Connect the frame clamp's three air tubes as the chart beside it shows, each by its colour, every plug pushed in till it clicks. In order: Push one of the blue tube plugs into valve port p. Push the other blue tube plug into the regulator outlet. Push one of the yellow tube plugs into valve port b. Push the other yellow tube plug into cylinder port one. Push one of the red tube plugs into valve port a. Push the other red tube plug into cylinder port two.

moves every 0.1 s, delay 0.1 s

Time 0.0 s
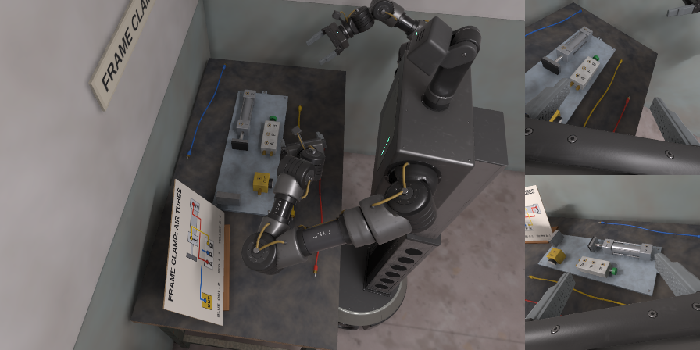C558 R551761558418549470466501594110e662744555 L533760452495554584598486515110e503740342

hold
B499500497
B496500490
B492500479
B489500468
R504499500 B485501458
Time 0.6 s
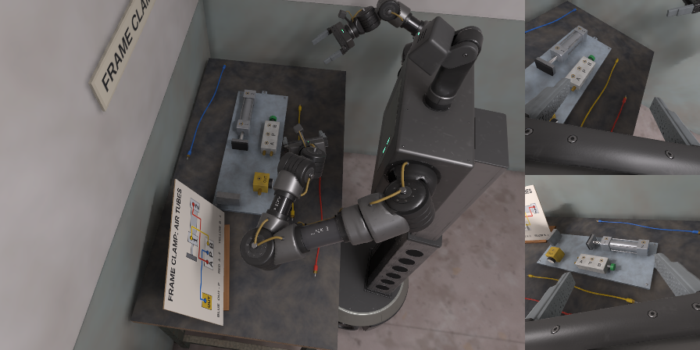C558 R562761560417549475472501596110e673744552 L538760456500554584599486509110e502740348

L502499501 B481501450
R503500500 B479501444
B476501437
B474502430
R501499500 L501500499 B472502425
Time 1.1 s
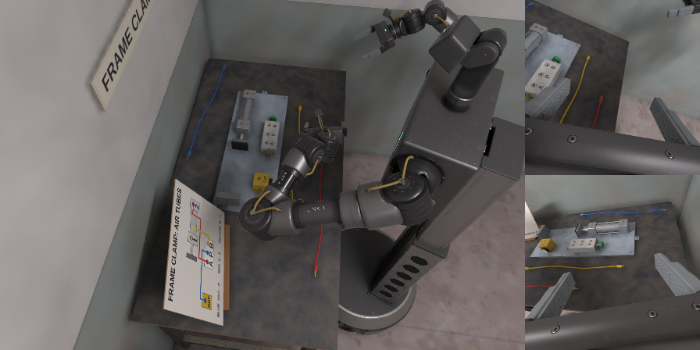C558 R608761566413549494494501600110e714744531 L561760470519554582598486486110e501740373

B472502424
B471502423
B471502422
B471502423
B472502426
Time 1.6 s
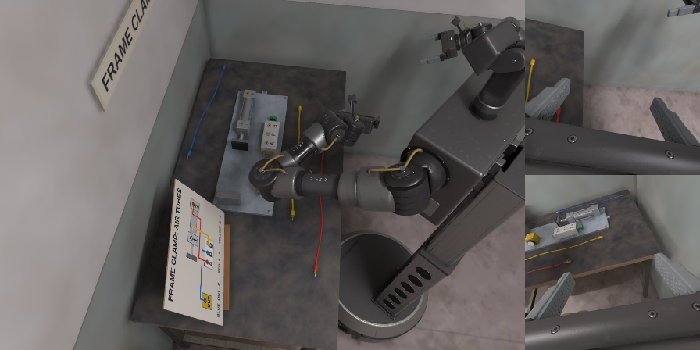C558 R668761557415549520524501597110e759744493 L594760479542554573590486458110e509740404

B474502429
B476502436
R498500500 B478502443
B481501450
B485501459
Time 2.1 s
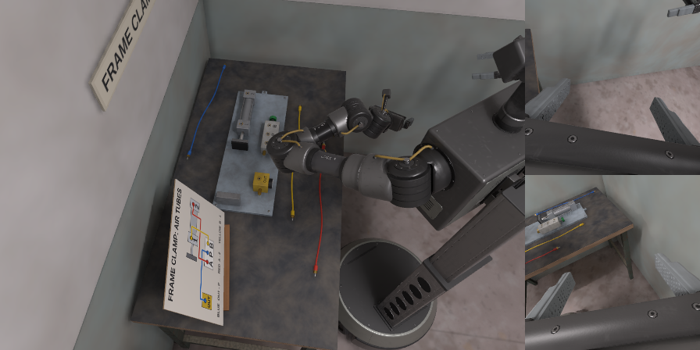C558 R712761536422549540546501589110e785744453 L623760478558554561577486438110e521740427

B488501467
R498500501 B491501477
B495501487
R497500502 L498500500 B501501496
B509501500
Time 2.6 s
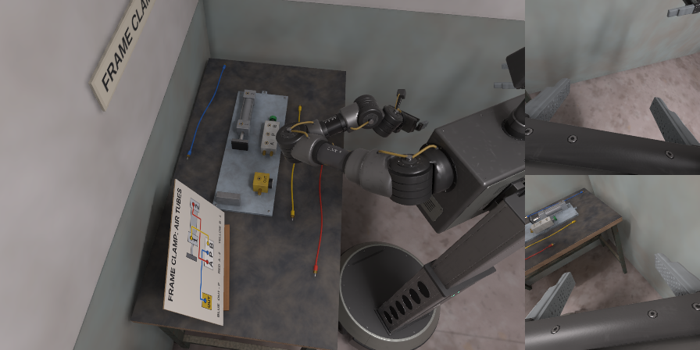C558 R725761528426549546553501585110e791744439 L631760477563554556572486432110e526740433

B520501499
B531500497
R499502503 B541500495
B549500496
B555500498
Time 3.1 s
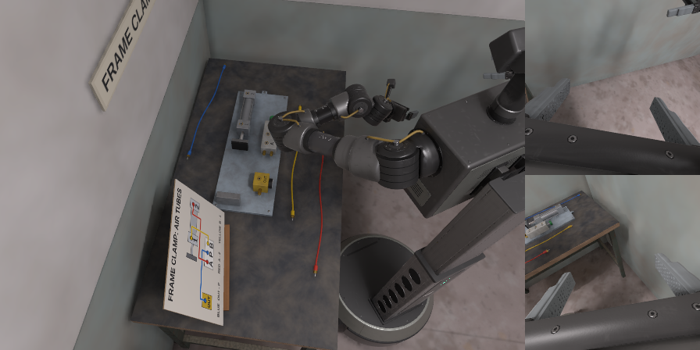C558 R717761542426549545553501585110e786744452 L624760491563554557573486433110e520740444

B561500498
B564500498
B566500498
B566500498
B562500498
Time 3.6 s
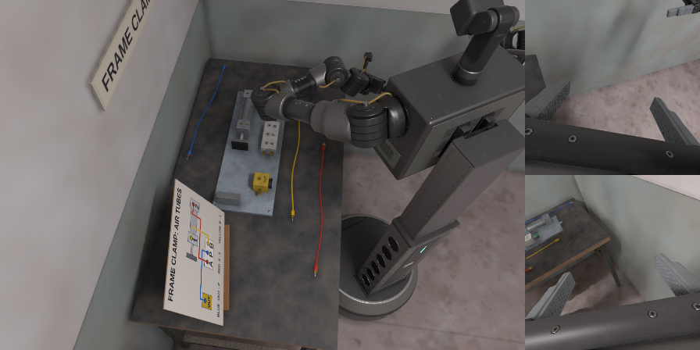C558 R702761578426549545553501585110e769744489 L608760526563554556572486433110e503740481

B558500498
B551500499
B544500499
B535500499
B524499499
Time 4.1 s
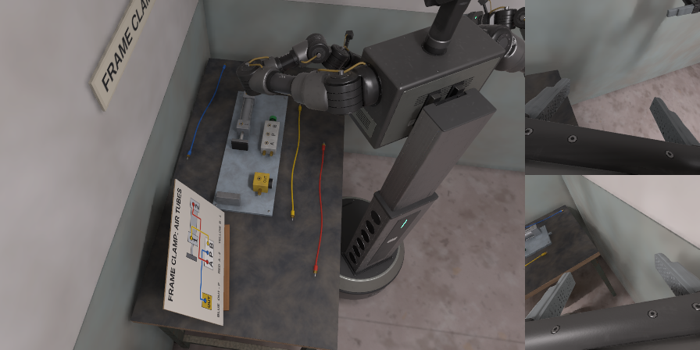C558 R691761601426549545553501585110e759744510 L598760549563554556572486432110e494740502

B514499499
hold
hold
hold
hold
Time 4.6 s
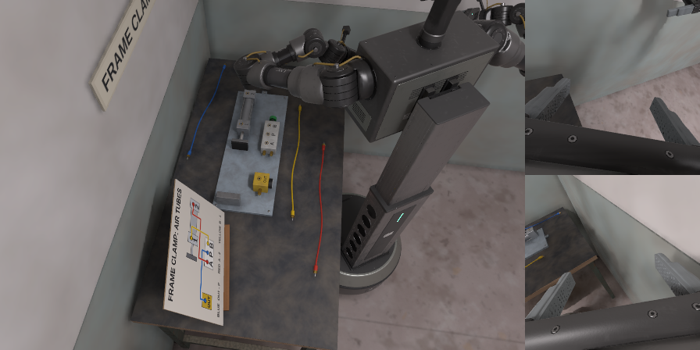C558 R690761604426549546553501585110e757744515 L596760553563554556572486432110e491740509

hold
hold
L500500500
hold
hold
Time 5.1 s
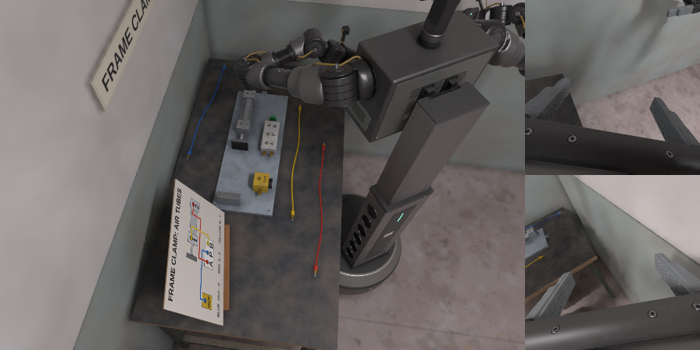C558 R690761605426549546553501585110e757744516 L596760553563554556572486432110e491740509

hold
L497500504500500500490 B500500500
L494499509500500499470
L491499513499500499500
L489499516499500499460
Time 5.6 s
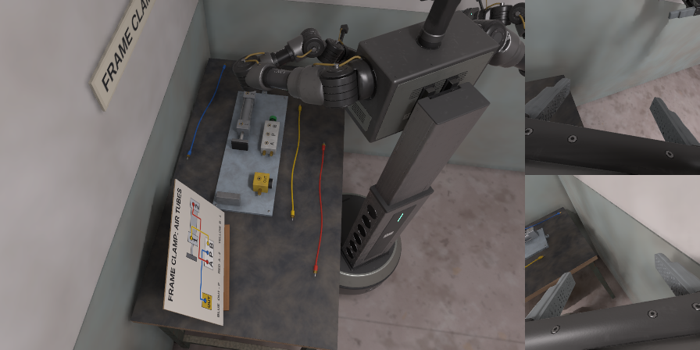C558 R690761605426549545553501585110e757744516 L594760556563553556572485432103e490740508

L488499518499500499465
L487499519499500498461
L486498520
L483499521499498498483
L475500527498493498500
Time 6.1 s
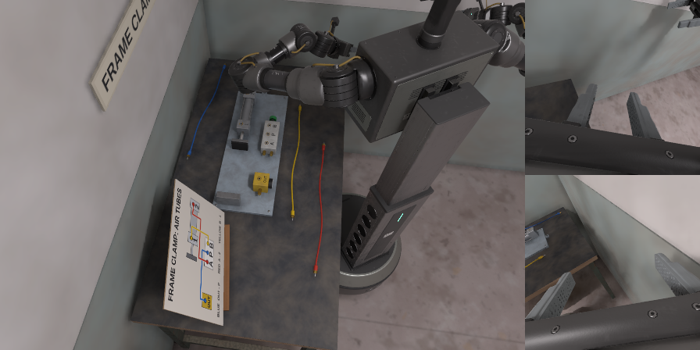C558 R690761605426549546553501585110e757744516 L587759567564553556572482433036e486739504

L466502534497487497500
L456503539497481496500
L449505541497477495500
L444506540497475495500
L442508537497473495500
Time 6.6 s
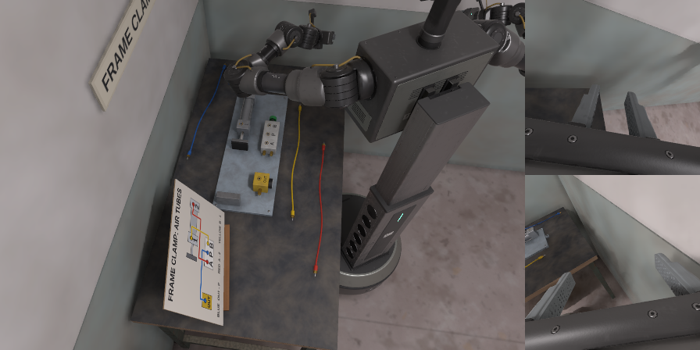C558 R690761605426549546553501585110e757744516 L563761587547552571588473462036e483739499

L440509533498471495500
L438511528499470495500
L435513524499468495500e498507490
L435514520499467495500
L434516515500467496500
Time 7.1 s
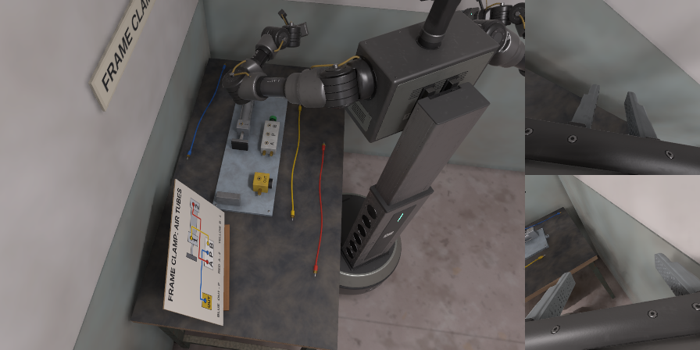C558 R690761605426549546553501585110e757744516 L530768602508552585592463514036e482743494

L433518509500466497500
L432520501499464498500
L433520494499463499500
L435522486499463500500
L437523480499464500500
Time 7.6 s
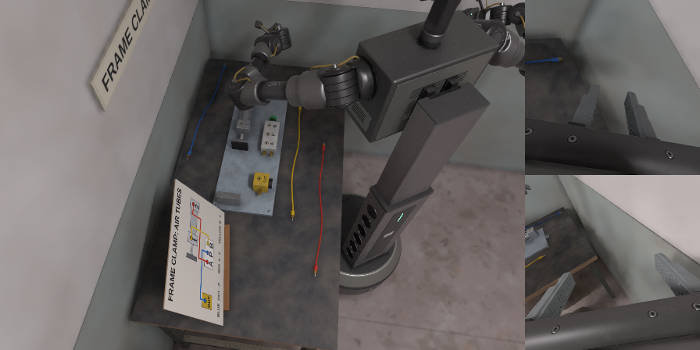C558 R690761605426549546553501585110e757744516 L498777603463554576568460562036e484747492

L441525473497465501500
L443526466496464501500
L447526461495465501500
L450525457495467501500
L455525453494469500500
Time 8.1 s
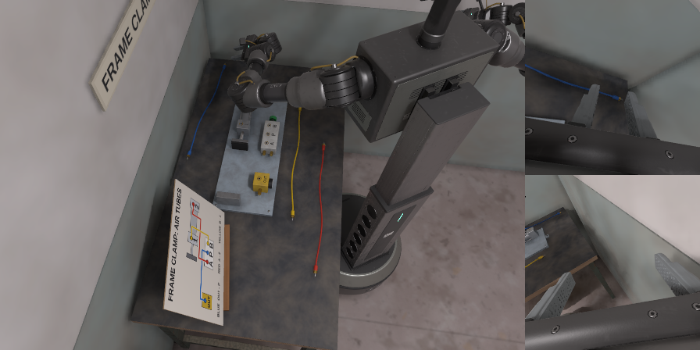C558 R690761605426549546553501585110e757744516 L467790586426557536518466592036e486751493

L459526450493470499500
L461526448493470499500
L464526447493471499500
L467525446493473498500
L470525444494474496500
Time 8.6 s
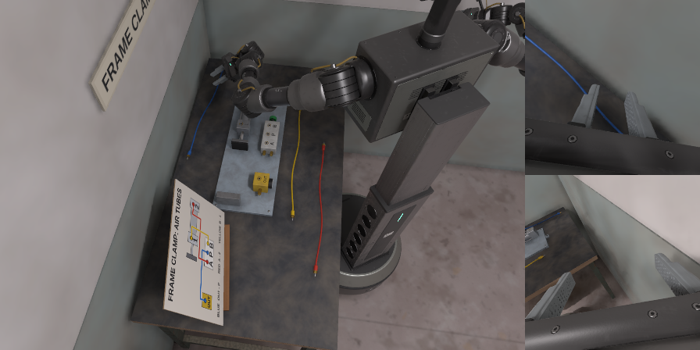C558 R690761605426549546553501585110e757744516 L444805557422560482463478590036e490757490

L473525444494475495500
L476524444494477495500
L479522446495479496500
L482520450496482496500
L485518454497484496500
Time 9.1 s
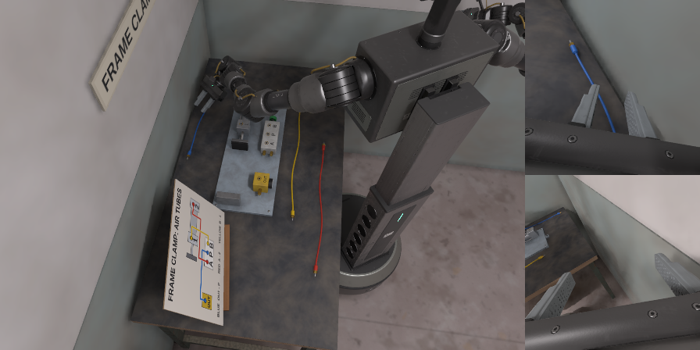C558 R690761605426549546553501585110e757744516 L431817528442563448429491569036e491760488

L487517457498486496500
L490514462499489497500
L492511468499493497500
L494510473
L496508476499499499500
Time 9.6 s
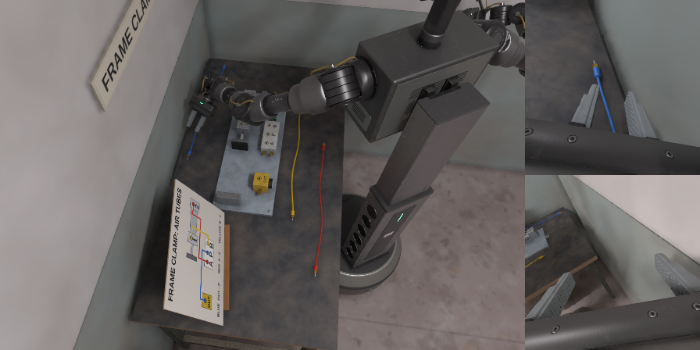C558 R690761605426549546553501585110e757744516 L426824509455564438417497556036e490761482

L497507478499500499500
L497507478
L496507478500500499500
L496507479500500498500
L497506483
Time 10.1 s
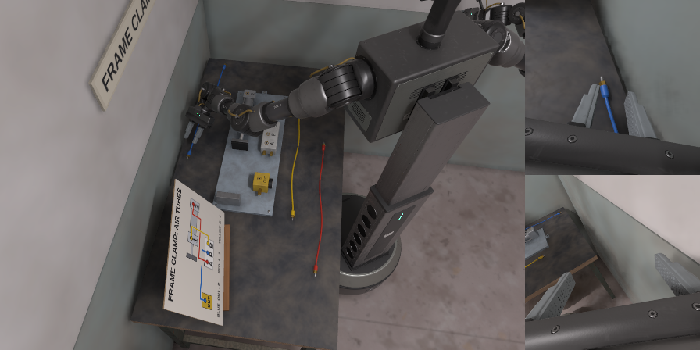C558 R690761605426549546553501585110e757744516 L424828499456564437417499556036e489764474

L498504487
L499502493
hold
hold
hold
L499505499
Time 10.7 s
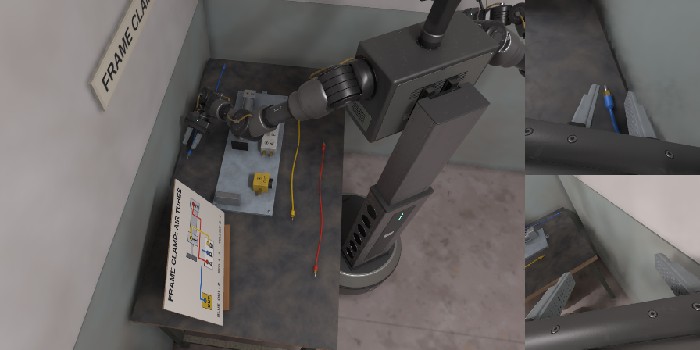C558 R690761605426549546553501585110e757744516 L424829494457565437417500556036e489765469

L498511497499500500503
L496517495
L495520494500500500500
L496519496
L498515498
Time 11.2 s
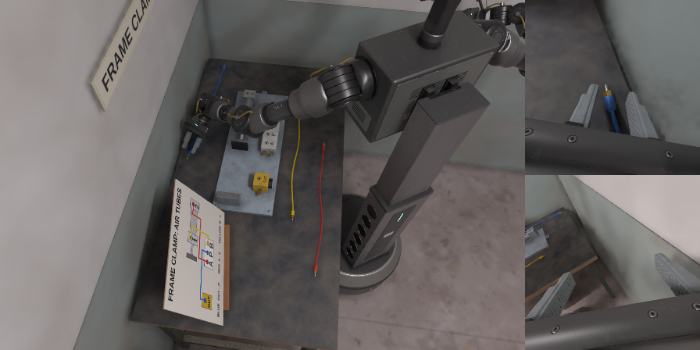C558 R690761605426549546553501585110e757744516 L422837492457564436417500556039e490764476

L499509499
L500505499
hold
hold
L500500500500500500461
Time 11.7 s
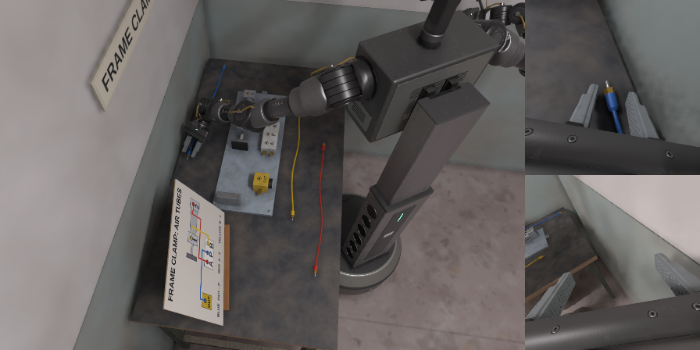C558 R690761605426549546553501585110e757744516 L422841491457564437417500556039e491764479

hold
hold
hold
hold
hold
L499500500
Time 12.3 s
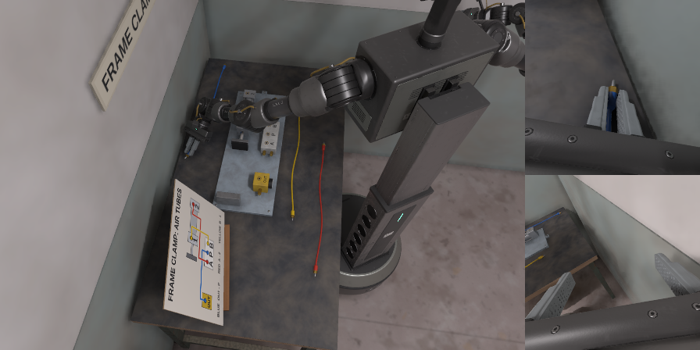C558 R690761605426549546553501585110e757744516 L422840491457564437417500556013e491764479

L499497500
L500492500
L500485500
L500481499
L500483499
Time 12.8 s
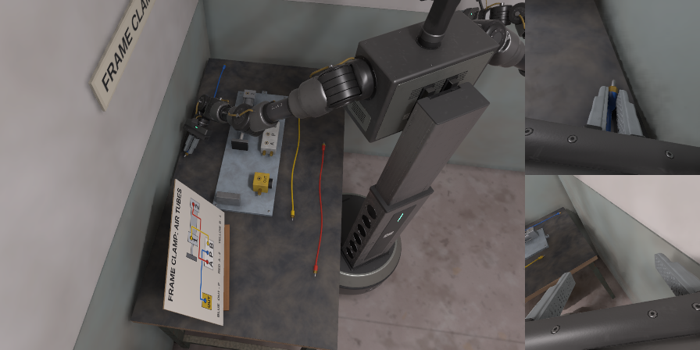C558 R690761605426549546553501585110e757744516 L421835492457564437417500556013e489764473

L500489499
L499494500
L500498500
hold
hold
L506496491
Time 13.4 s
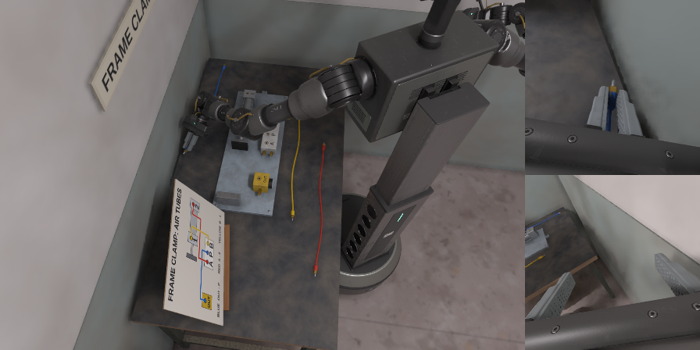C558 R690761605426549546553501585110e757744516 L422832492457564437417500556013e488764470

L513492483502500501500
L518489478507503506500
L522487477512505511500
L526487478516506514500
L529486482521507515500
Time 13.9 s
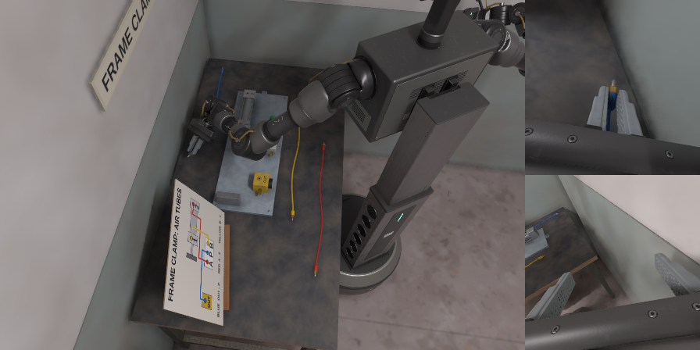C558 R689761605426549545553501585110e757744516 L429828484449566445420488559013e491769448

L531487486525508513500
L533488490528508510500
L534489493529508507500
L532490497528507503500e483454462
L532492500527507499500e479454478
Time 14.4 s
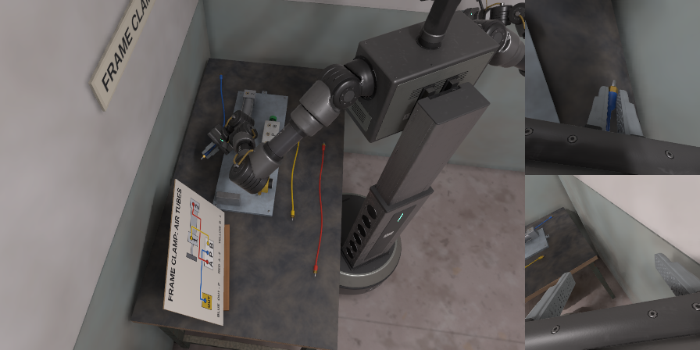C558 R690761604426549546553501585110e757744516 L447820477429569489436443551013e487751410

L534494502527507495500
L536493504528508493500e493467480
L539494508528507488500
L539494511526507485500
L541497515523507480500
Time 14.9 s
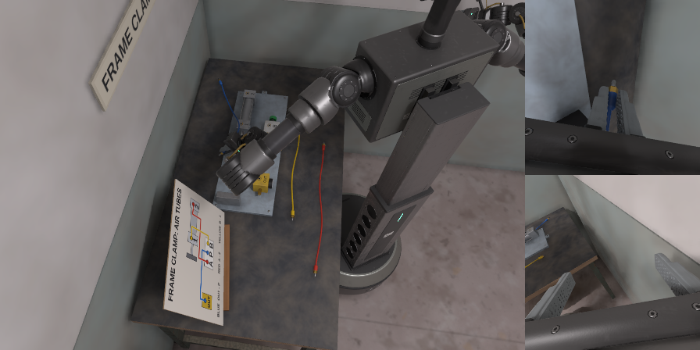C558 R690761604426549546553501585110e757744516 L466817479440573533432432526013e482733401

L541498518521507477500
L542499522517507474500
L543500524514507472500
L543501527509507470500
L542503529505507470500
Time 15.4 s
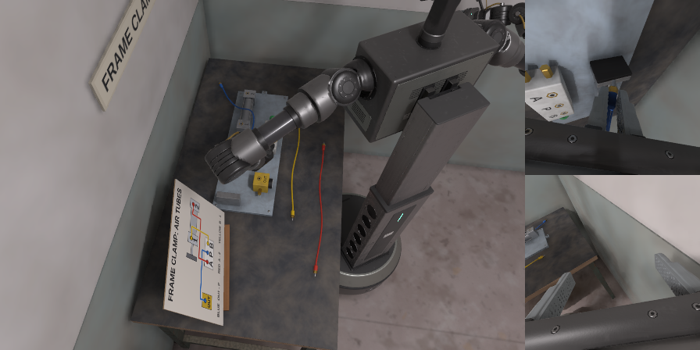C558 R690761605426549546553501585110e757744516 L488816490479575562410461517013e475722406

L538505530500506472500
L533505530497505476500
L523505528497503484500
L514505523498502493500
L508504517
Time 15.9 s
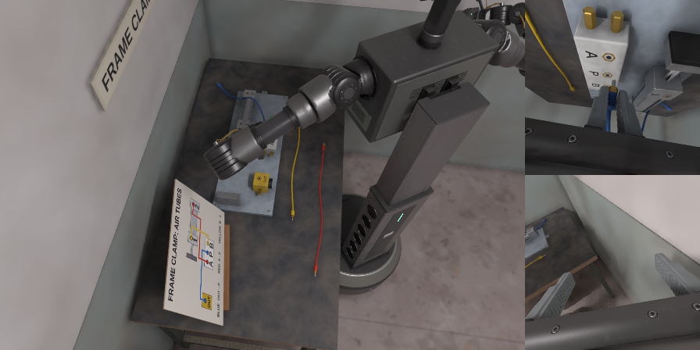C558 R690761605426549546553501585110e757744516 L504818504513576563403498523013e475730410

L505502512
L502501506500500500500
hold
hold
hold
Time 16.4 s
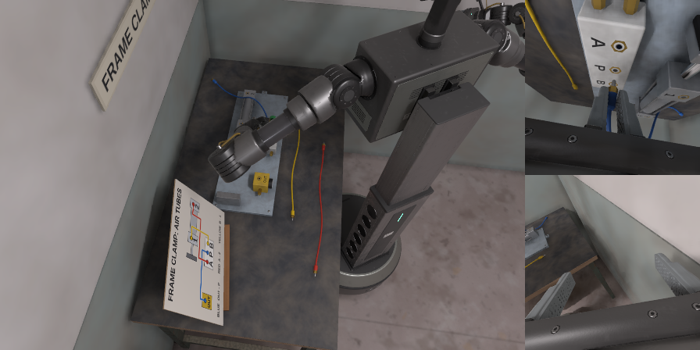C558 R690761605426549546553501585110e757744516 L507819509516577562403500524013e477737413

L500503500
L500506499
L500508499
L500509500
L500509500
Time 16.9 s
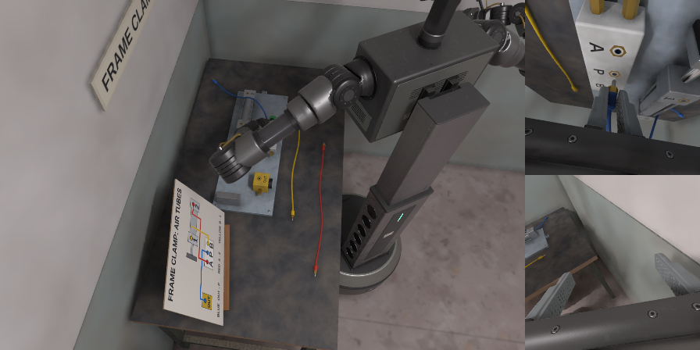C558 R690761605426549546553501585110e757744516 L507822509515577562403500524013e478739413

L500509499
L500509499
L499511499
L499511498
L499513498
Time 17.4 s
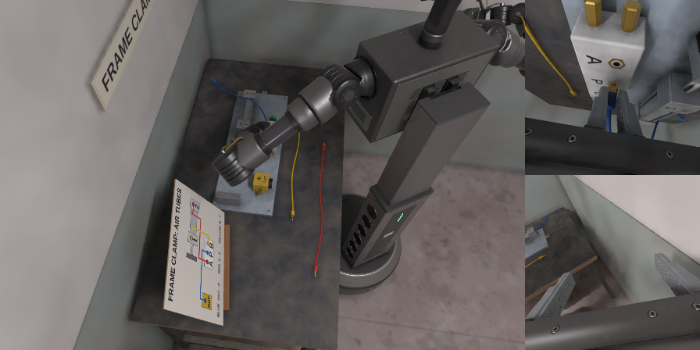C558 R690761604426549546553501585110e757744516 L507825509516576563403500525013e480741412

L499513497
L498511497
L498512497
L499512498
hold
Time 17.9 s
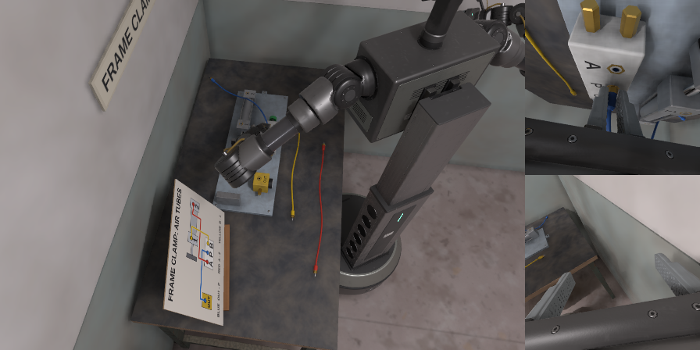C558 R690761604426549546553501585110e757744516 L507826509516574565403499525013e481742412

L499511499
L499507500
L499502500
L499499500
L499498501
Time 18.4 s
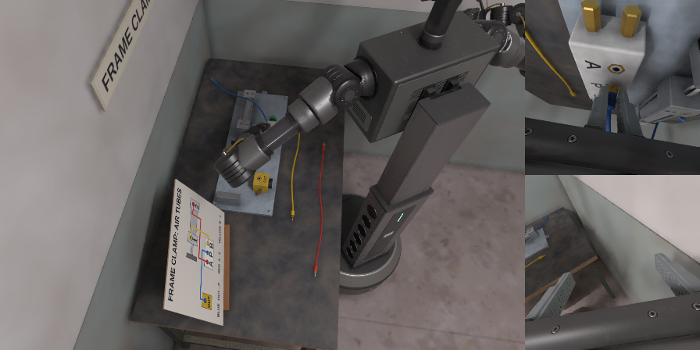C558 R690761604426549546553501585110e757744516 L507826509516576563403500524013e480742412

hold
L499499500
hold
hold
hold
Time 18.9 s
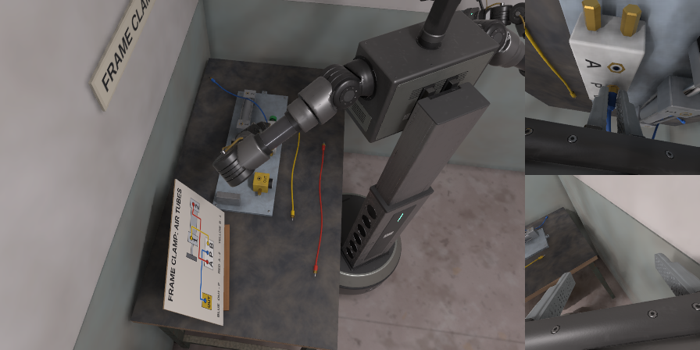C558 R690761605426549546553501585110e757744516 L507826509516577562403500525013e480742413

R499501499500500500491 L499499500500500500505
R499502499500500500473 L499500500500500500513
R498504498500501500500
R498505498500501500460 L499500499500500500513
R497506497500501499470 L498497491
R497505498499501499466 L496493482
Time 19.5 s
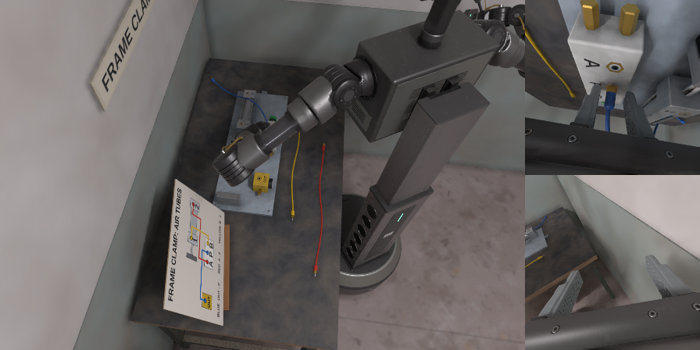C558 R689763604426549546554501584073e756745514 L506826509516577562403500525033e479740412

R497505498 L495489475
R497506497500502500485 L494485471501500500503
R494514494499504499500 L492479469
R489524490498507497500 L492474470
R484536486497511496500 L495476477
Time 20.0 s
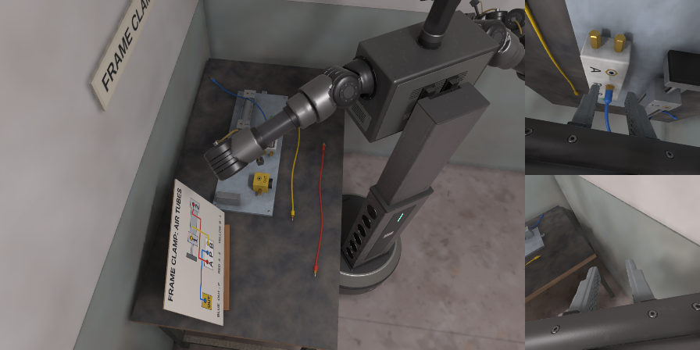C558 R687767602429551548557502582036e755748513 L503819496516577562403500524036e474724408

R479546482496514495500 L497482484
R478550480496516495500 L498490492
R478551479495516495500
R477551478495516495500
R478549479495515496500
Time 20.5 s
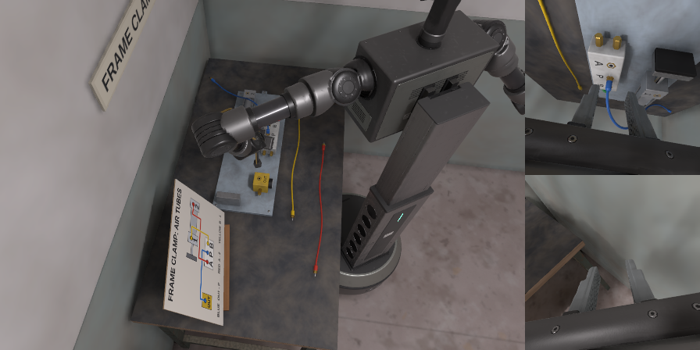C558 R675793592449561561577501564036e737769496 L502811489516576563403500525036e468708414

R481543482496512497500
R485535486497508498500e450527468
R492521491498504499500e469515481
Re488505494
R501501500
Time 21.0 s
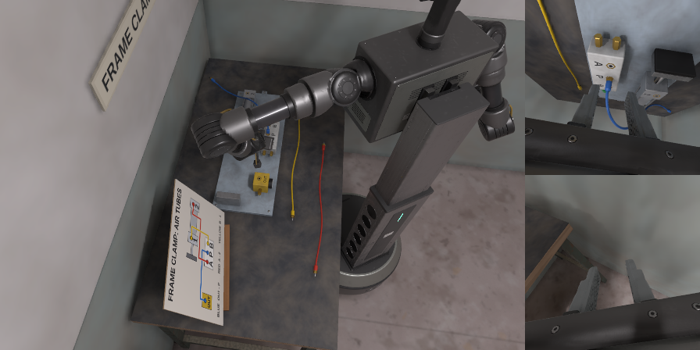C558 R667810585461566564586501551036e718780483 L501811489516576563403500525036e468708415

hold
hold
B501500501
B508500510
B522501527
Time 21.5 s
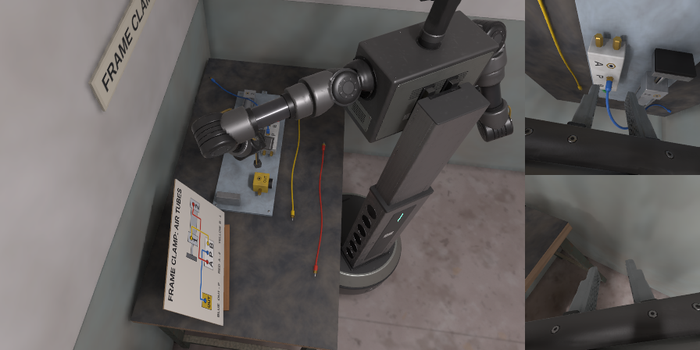C558 R668811585461566564586501551036e717781483 L502811489516576563403500524036e468708414

R498501503 L499501501 B536501545
R496502505499500499500 B545502554
L497502503 B548503559
B546502557
B537502544
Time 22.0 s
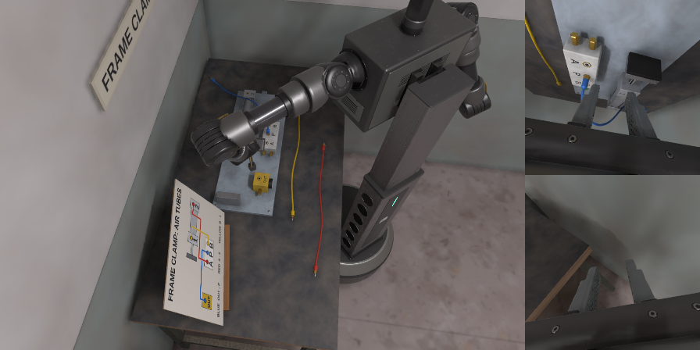C558 R632811612450567555575501566036e698781524 L488811485503577564400500505036e469707405

B524501529
B509500511
R504499498 L502498499
hold
hold
